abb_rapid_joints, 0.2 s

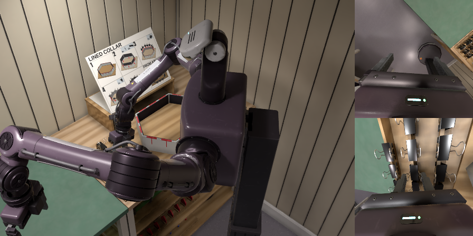R joints 71 58 -104 99 -45 -9 -20, 465 -225 83, 16 23 -96, -54 -79 -28, 40. L joints -20 139 19 93 -77 45 116, 471 395 467, 0 0 -100, 0 -100 0, 110. Torso joints 881. Base. Camera 13 855 1313, 13 -74 -67, -99 -17 0
T_ROB_R: MoveAbsJ [71.3,57.9,-104.2,99.1,-45.2,-9.3,-20.1], vmax, fine, tool0;
T_ROB_R: g_MoveTo 40.2;
T_ROB_L: MoveAbsJ [-20.0,139.1,19.4,93.4,-76.9,44.6,116.3], vmax, fine, tool0;
T_ROB_L: g_MoveTo 110.0;
Set_torso [880.6];
Set_base [0.0,0.0,0.0];

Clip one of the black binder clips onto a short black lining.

T_ROB_R: MoveAbsJ [75.1,60.9,-101.9,104.0,-51.2,-8.8,-17.3], vmax, fine, tool0;
T_ROB_R: g_MoveTo 23.2;
T_ROB_L: MoveAbsJ [-19.8,138.9,19.4,93.6,-76.9,44.5,116.3], vmax, fine, tool0;
Set_base [0.1,0.1,0.0];
